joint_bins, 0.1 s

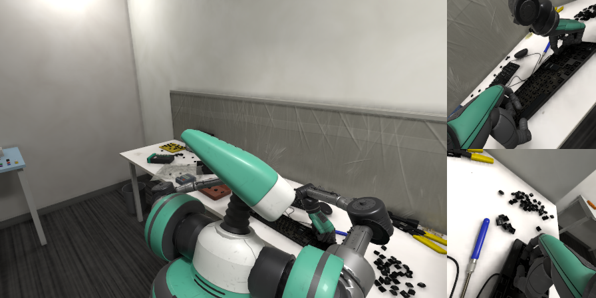R joints 122 14 -116 72 97 -101 160, 597 -117 14, 6 9 -99, -27 -96 -10, 3, tips 17 33 106, 18 59 108, 7 45 65, -10 42 57, -22 41 52. L joints 84 59 -59 121 64 -73 34, 547 149 81, 0 -1 -100, -91 41 -1, 10, tips 18 -29 107, 18 -65 108, 7 -43 74, -10 -40 66, -21 -39 60. Torso joints 107. Base. Camera -285 -267 702, 76 57 -33, 60 -80 -1

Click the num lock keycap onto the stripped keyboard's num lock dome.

128 128 128 128 128 128 128 12 128 127 128 128 129 128 128 128 128 128 128 128 128 128 128 128 128 128 128 128 128 128 26 128 128 128 128 128 128 128 128 128 128 128 128 128 128 128 128 128 128 128
